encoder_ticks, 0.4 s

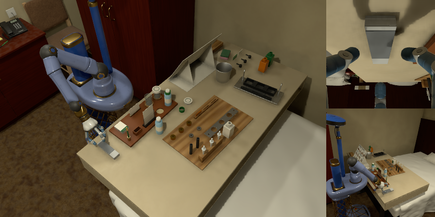R joints 120 43 61 137 -12 5 -119, 336 -282 941, 61 0 -79, 40 86 31, 67, tips 0 -42 147, 35 21 147, -36 20 147. Torso joints 581. Base. Camera 1343 -759 2332, -47 48 -74, 75 66 -5
3415,2536,2744,3612,1906,2102,698,67,0,-42,147,35,21,147,-36,20,147,581,0,0,2048

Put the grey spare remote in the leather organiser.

3335,2597,2637,3602,1870,2027,683,67,0,-42,147,35,20,147,-35,20,146,581,0,0,2048
